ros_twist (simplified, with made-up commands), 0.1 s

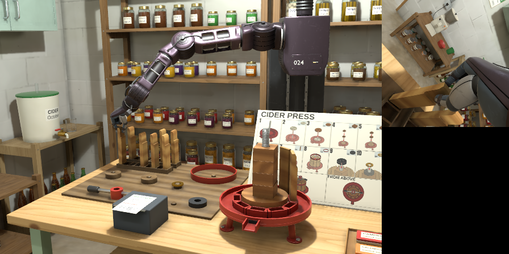R 143 -732 164, -33 -1 -94, -30 -95 12, 2, tips 12 28 104, 14 47 105, 5 37 55, -8 34 50, -18 33 45. Base. Camera 1730 -333 526, -97 -7 -22, -7 100 -2

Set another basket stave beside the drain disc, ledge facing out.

twist: {linear: {x: 0.000, y: -0.001, z: 0.034}, angular: {x: 0.00, y: 0.00, z: 0.00}}
gripper: {position: 0.000}
thumb: {thumb_x: 0.000, thumb_y: 0.000, thumb_z: 0.000}
index: {index_x: 0.000, index_y: 0.000, index_z: 0.000}
middle: {middle_x: 0.000, middle_y: 0.001, middle_z: -0.012}
ring: {ring_x: 0.001, ring_y: -0.001, ring_z: -0.011}
little: {little_x: 0.000, little_y: 0.000, little_z: 0.000}
cmd_vel: {linear: {x: 0.000, y: 0.000}, angular: {z: 0.00}}
